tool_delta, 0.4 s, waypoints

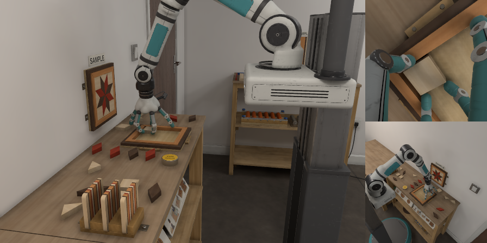R -144 434 1303, 3 98 20, -18 20 -96, 60, tips 0 -39 147, 94 -30 143, 22 31 146, -21 30 145, -93 -30 143. Base. Camera 465, 0 30 95, 100 0 0

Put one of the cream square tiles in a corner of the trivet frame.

R507492497502495476502t500500500i509497494m500500500r499501501l490497494 B500500500
